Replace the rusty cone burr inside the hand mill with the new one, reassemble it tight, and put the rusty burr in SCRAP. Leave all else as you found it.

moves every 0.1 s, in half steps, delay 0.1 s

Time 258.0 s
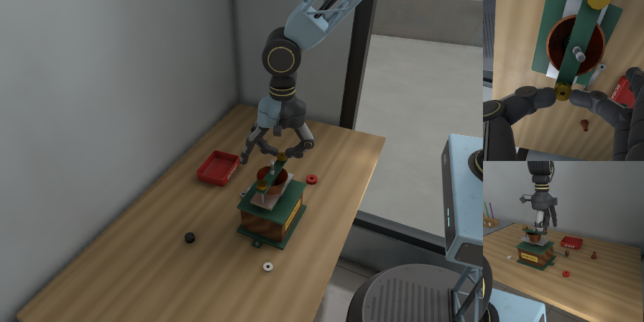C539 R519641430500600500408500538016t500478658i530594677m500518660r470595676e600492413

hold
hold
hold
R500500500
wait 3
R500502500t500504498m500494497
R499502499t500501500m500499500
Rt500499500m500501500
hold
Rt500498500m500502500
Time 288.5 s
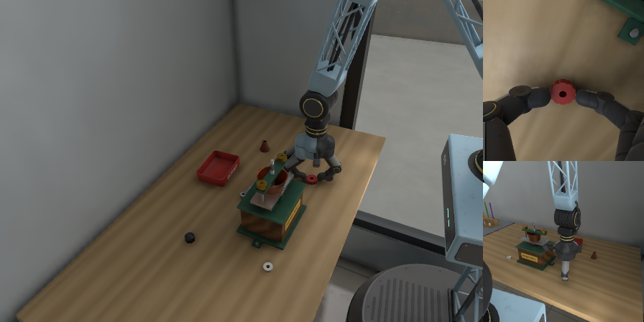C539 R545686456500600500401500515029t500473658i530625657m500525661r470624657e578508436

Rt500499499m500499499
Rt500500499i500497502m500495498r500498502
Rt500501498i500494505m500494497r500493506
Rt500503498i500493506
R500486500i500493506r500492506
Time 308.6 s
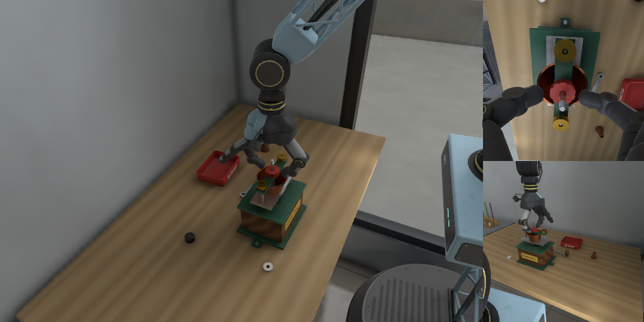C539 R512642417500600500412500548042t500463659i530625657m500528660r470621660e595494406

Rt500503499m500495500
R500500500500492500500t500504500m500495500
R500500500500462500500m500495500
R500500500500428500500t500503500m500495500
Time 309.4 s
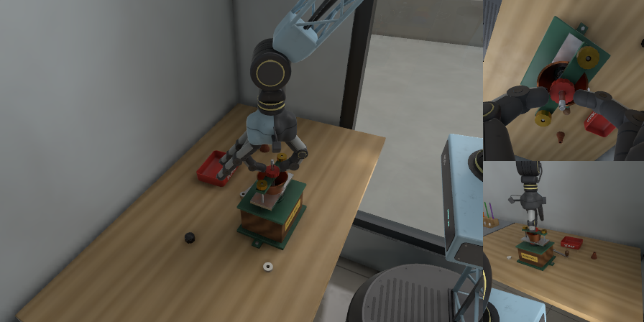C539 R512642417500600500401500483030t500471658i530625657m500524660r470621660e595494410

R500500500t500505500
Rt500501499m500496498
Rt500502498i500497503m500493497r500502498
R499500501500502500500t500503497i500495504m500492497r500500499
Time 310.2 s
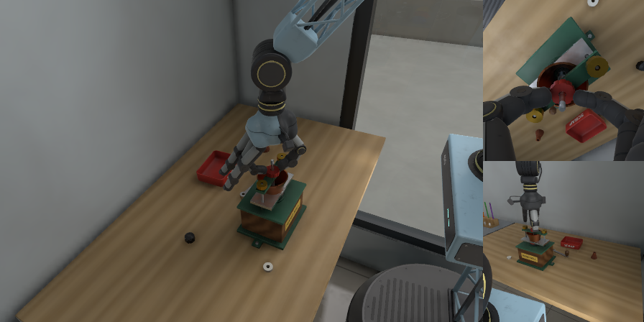C539 R512642417500600500404500473027t500472658i530618663m500523660r470615665e595494411

Ri500495503m500490496r500502498
R500500500500502500500
R500500500500518500500t500507496i500497502m500488495r500499501
R501500501500552500500
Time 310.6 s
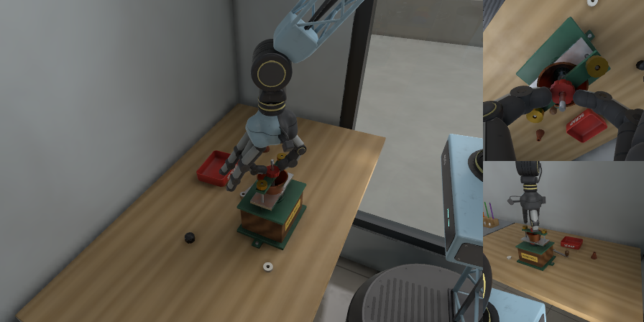C539 R512642417500600500403500474027t500473658i530612666m500523660r470614666e595494410

R501500501500582500500t500508496i500497502m500487495r500502498
R501500501500596500500t500509496i500497502m500486494r500501499
R501500501500600500500i500496503m500485494r500499500
R501500501500600500500
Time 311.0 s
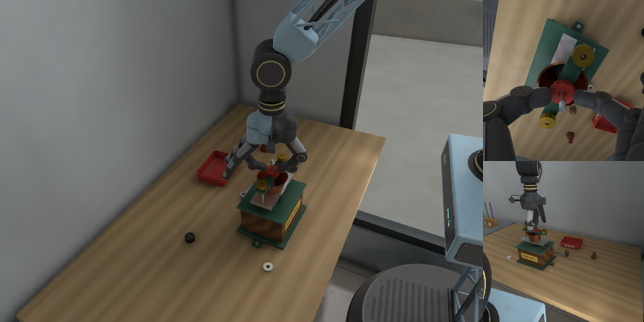C539 R512642417500600500404500529027t500473658i530609668m500523660r470612667e595494407

R503500503500598500500t500510495i500497502m500484493r500502498
R503500503500596500500
R504500501500596500500t500511494i500497502m500483491r500504497
R503500500500584500500
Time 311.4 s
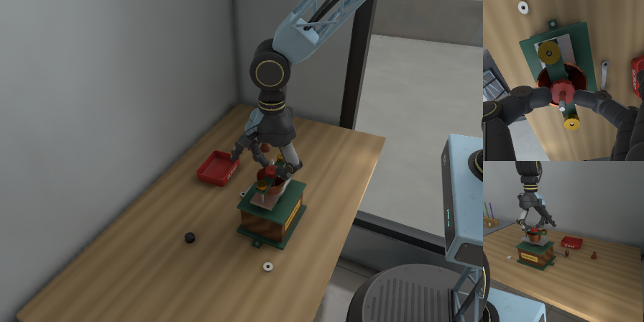C539 R512642418500600500445500583027t500473659i530606671m500523660r470608670e595494402

R503500500500550500500t500512494i500496502m500481491r500504497
hold
Rt500513493i500496502m500480490r500503498
hold
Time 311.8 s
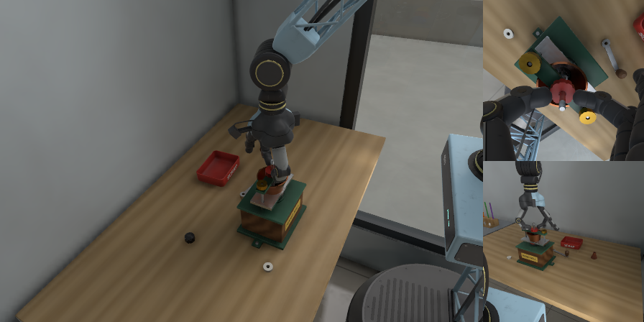C539 R512642418500600500473500596026t500473659i530601673m500523660r470608671e594494401

Ri500497501m500481490
Rt500506497i500499500m500491496r500501500
Rt500499500i500502499m500499500r500499501
R501500499499472499500m500501500
R501500499499436499500
R499502499500410500500t500498500m500501500
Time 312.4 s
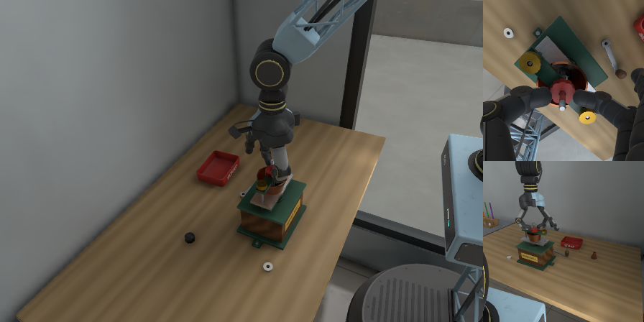C539 R512642418500600500462500592028t500472658i530601673m500524661r470608670e594494402

R499500499500404500500t500497500m500502500
R499500499500404500500t500495500i500504498m500506500r500503498
R500500500500404500500t500497500i500513492r500510493
R500500500500404500500t500499500i500516490m500503500
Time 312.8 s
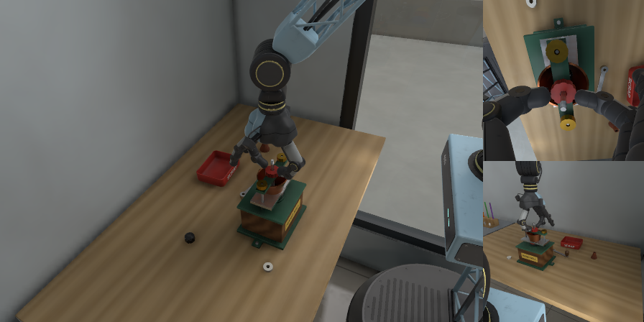C539 R512642417500600500413500549035t500469658i530604672m500527661r470609670e595494406

R500500500500404500500i500515489r500508494
R499500499500404500500i500511492r500507494
R500500500500406500500i500507494r500507494
R500500500500432500500
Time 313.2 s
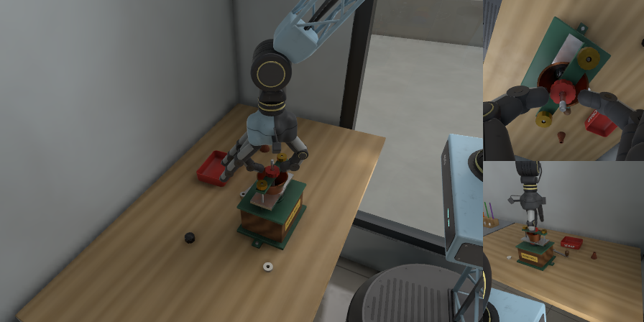C539 R512643417500600500401500484037t500469658i530621660m500529661r470619662e595494410

R500500500500466500500i500502498
Rr500504496
Ri500501499
Rr500503497
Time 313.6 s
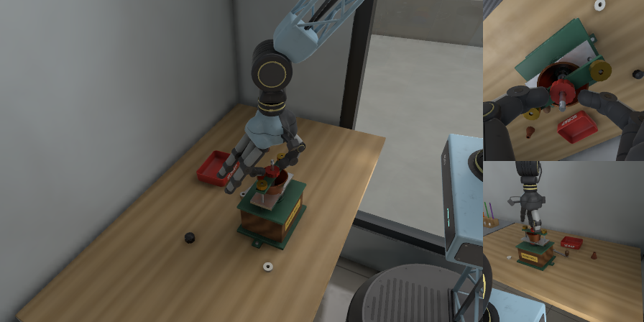C539 R512643417500600500408500461037t500469658i530624657m500529661r470621660e595494411

Rt500503500m500497500r500503497
Rt500505500m500494500
hold
R500500500500502500500t500504500m500494500
Rt500498500m500494500
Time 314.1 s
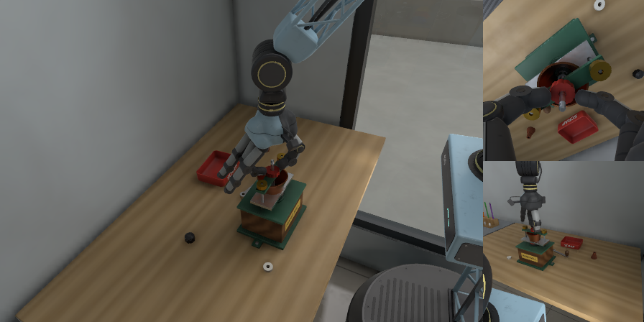C539 R512643417500600500408500462029t500472658i530624657m500524661r470621661e595494411

R500500500500502500500t500502498i500499501m500494497r500503497
R500500500499502499500t500507496i500494505m500488493r500500499
Rt500505497i500493506m500493496r500498501
R503500500500502500500t500506497i500493506m500491496r500499501
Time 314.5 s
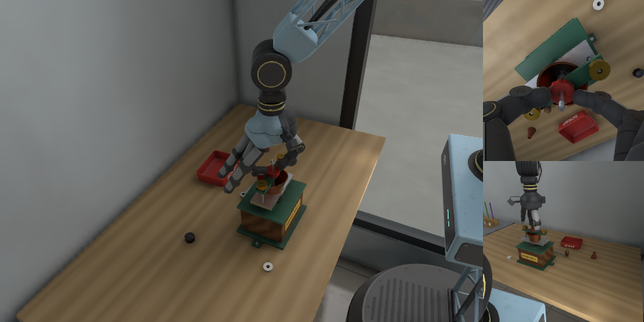C539 R511643417501600500407500463027t500472658i530621660m500523660r470618663e595494412

Rt500507497i500493505m500490496r500501499
R501500501500514500500i500493505m500489495r500502498
R501500501500546500500t500507497i500494504m500488495
R501500501500576500500t500508496i500495503m500487494r500496502
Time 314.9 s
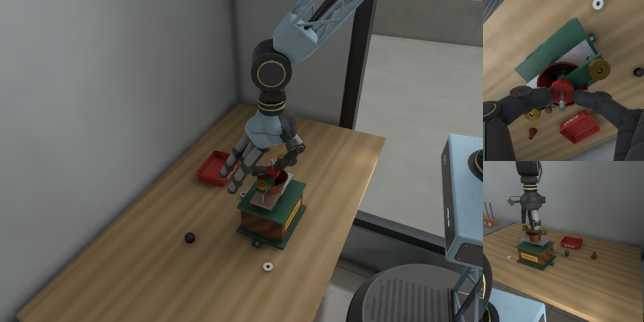C539 R512643417500600500405500469027t500472658i530613666m500523660r470616664e595494411

R501500501500594500500i500496503r500494504
R501500501500598500500t500508496i500497502m500486494r500492505
R501500501500598500500t500509496i500497502m500485493r500494504
R501502501500598500500i500497502r500495503
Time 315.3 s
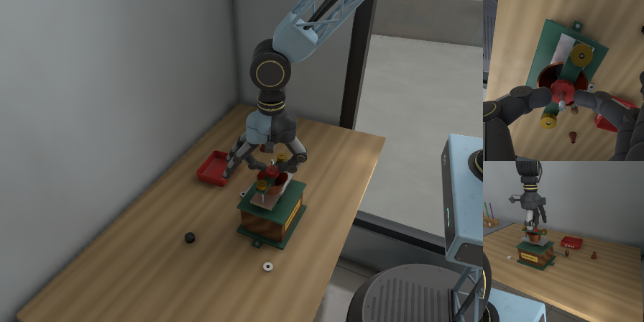C539 R512642417500600500408500540027t500472658i530608669m500523661r470609669e595494407

R503502503500598500500t500510495i500497502m500483492r500496503
R503502500500598500500
R503502500500598500500t500511494i500497502m500482491r500497502
R503502500500596500500t500512494i500497502m500481490r500496502
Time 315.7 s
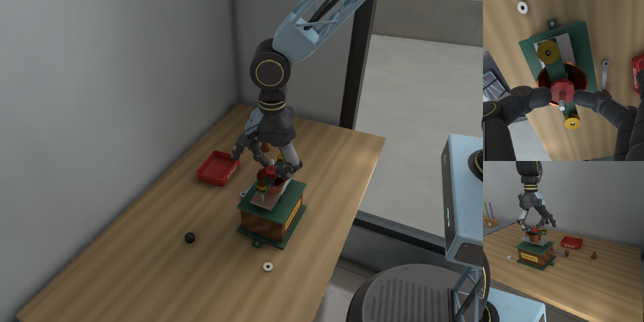C539 R512642418500600500446500584027t500472659i530605671m500523661r470606671e594494402

R503502500500568500500
R503502500500532500500i500498501m500480490r500497502
Rt500513493i500498501m500479489r500497501
hold
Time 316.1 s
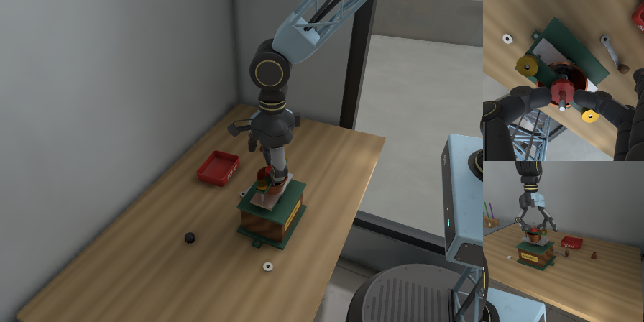C539 R512642418500600500482500598027t500472658i530602673m500523660r470602673e594494401

Rt500514493i500497501m500478488r500497501
R500500500
Rt500515492i500496502m500476487r500497502
Ri500496502r500497502
hold
Rt500511495i500498501m500483492
Rt500503499i500501499m500495498r500501499
Rt500499500i500502499m500500501
R501502499m500501500
Rt500499500m500502500
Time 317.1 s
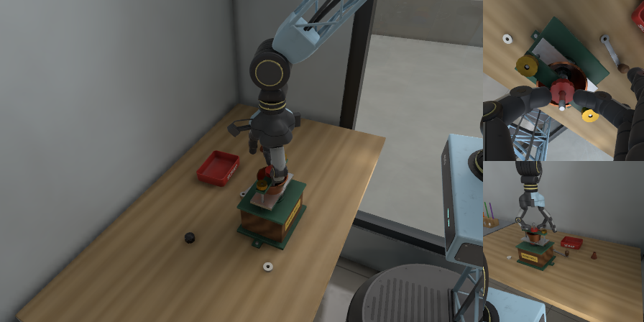C539 R512642418500600500482500598028t500472659i530597675m500523661r470597675e594494401

Rt500498500m500502500
R501496501t500496500m500504500
R501476501t500496500m500506500
R500454500i500505497r500505498
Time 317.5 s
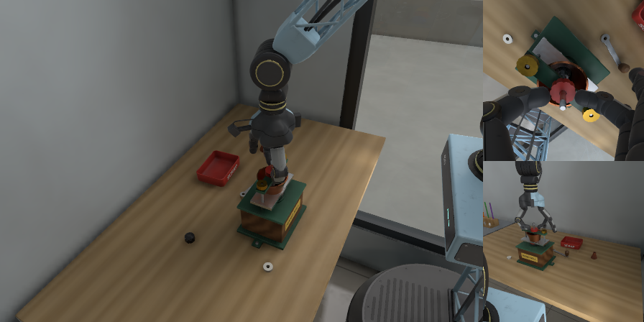C539 R512641418500600500482500598035t500469658i530598675m500527661r470597675e596493401

R499436499t500499500i500515491m500502500r500514492
R499432493500496500500i500516490r500516490
R495440476500484500500t500501500i500515490r500516489
R494458458500472497500i500512492r500512492
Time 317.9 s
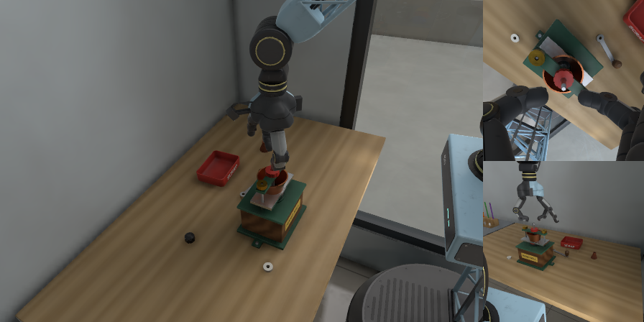C539 R512628416499600500478500598038t500468658i530614665m500529660r470613666e604490400

R491488446500466497500i500509493r500508494
R488512444500464500500i500506495r500507495
R489528442500462500500r500505496
R492534442500462500500i500505496
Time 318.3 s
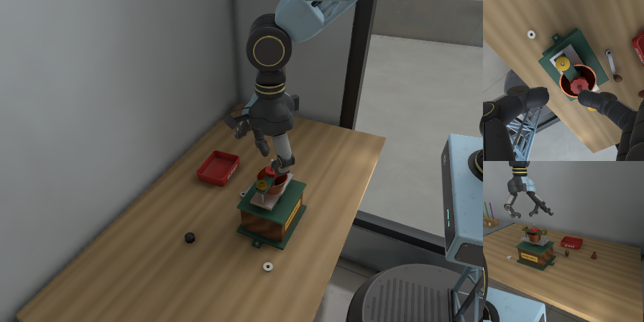C539 R510629405500600500455500589037t500469658i530620661m500529660r470624658e602491398

R491540441499462499500
R492544442499462501500r500501499
R492554442499462501500
R492562442499464501500
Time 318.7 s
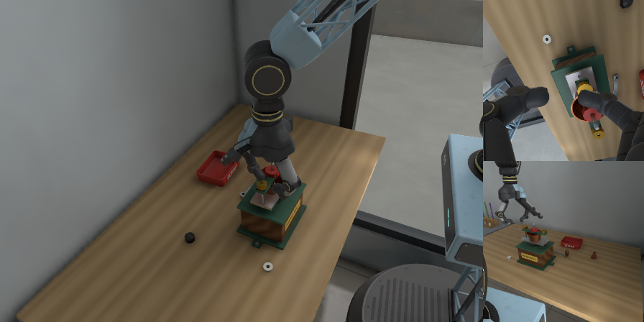C539 R508638393500600500432500574037t500469658i530625657m500529660r470623658e596493396

R492576442500464500500
R492588445500466500500
R494598455500472500500
R495602465499478501500
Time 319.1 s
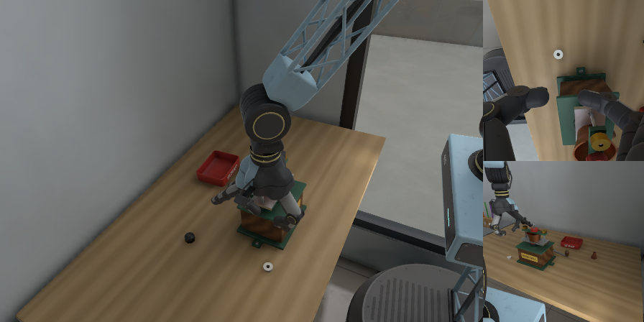C539 R506655382501600501417500556037t500469658i530625657m500529660r470623658e583500392

R498602476499484501500
R500598483499488501500
R498580490
R500558497
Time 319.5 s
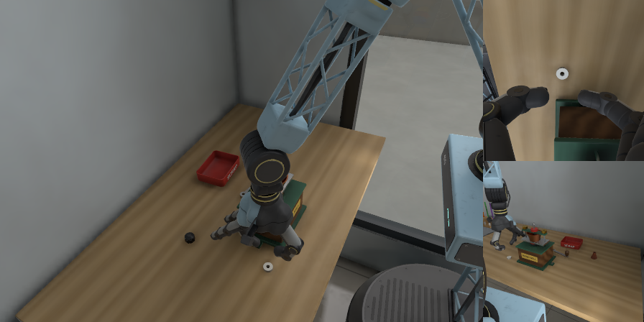C539 R506674378501600500412501548037t500469658i530625657m500529660r470623658e569509390

R500530500
hold
hold
hold
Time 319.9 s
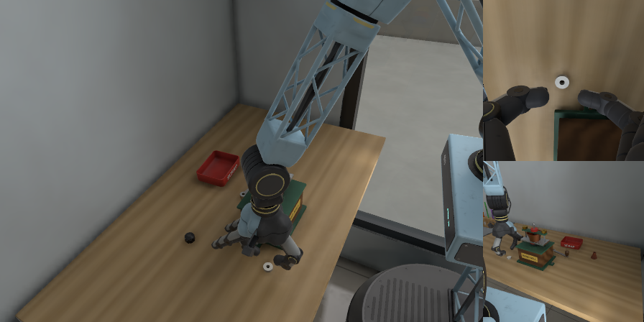C539 R506678378500600500412500548037t500469658i530625657m500529660r470623658e566511389

hold
R501514501t500502500m500497500
R503528500t500500499m500499499
R503536500t500504498i500498502m500493497r500500499
R500532500t500501500i500499500m500498500r500502498
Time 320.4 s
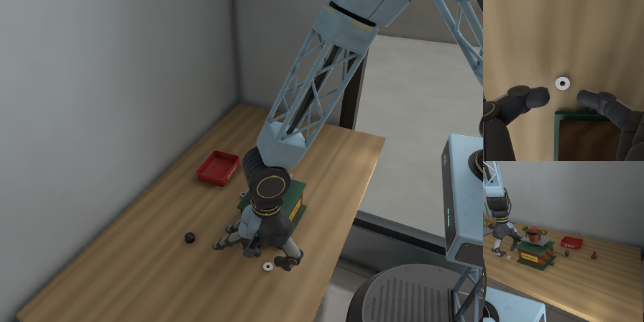C539 R506682378500600500412500548034t500470658i530625657m500527660r470623658e563513389

R501528501t500504501m500497501r500502498
R501524501t500504499i500499501m500494498r500502498
R500514500t500501500i500503497m500499500r500503497
Rt500500499m500498499
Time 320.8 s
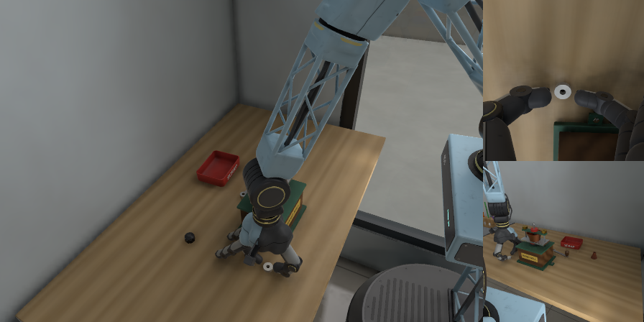C539 R506687378500600500412500548025t500474657i530621660m500521658r470620661e560516388

Rt500500501i500504496m500503502r500505496
Ri500503497m500502501
hold
Rt500503500i500504496m500497500
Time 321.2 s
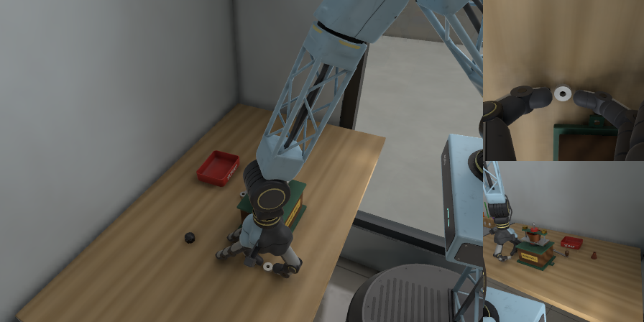C539 R506687378500600500412500548027t500473658i530620661m500524660r470624658e560516388

Rt500506500m500495500
hold
Rm500495500
Rt500503500m500495500
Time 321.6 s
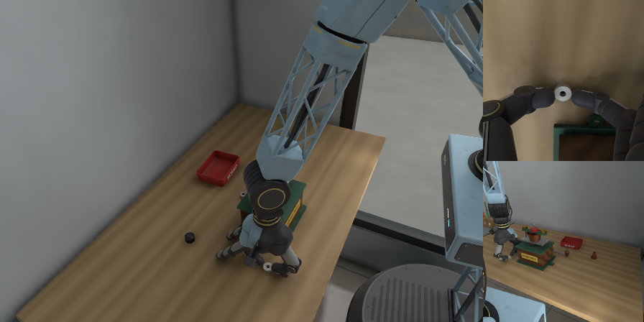C539 R506687378500600500412500548018t500478658i530620661m500519660r470625657e560516388

Rt500503499m500495500
Rt500500499m500498499r500499501
Rt500502497i500502498m500496497r500496503
Rt500503497i500498502m500493496r500493506
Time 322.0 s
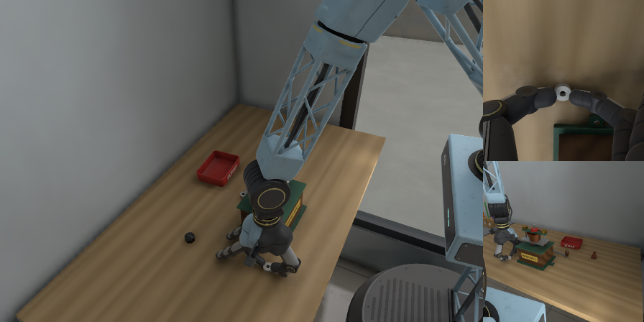C539 R506687378500600500412500548016t500478659i530619662m500517660r470624657e560516388

Ri500494504r500493506
R501486501t500505498i500493505m500492497r500492506
R501460501i500494505r500492506
R500428503i500492505r500492506
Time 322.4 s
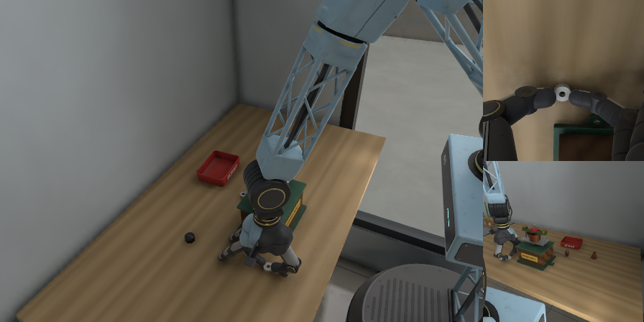C539 R506686378500600500412500548016t500478658i530613667m500517660r470615665e562514388

R501404507m500492496r500492505
R502392516i500498501r500492505
R503386523
R503388531r500494504
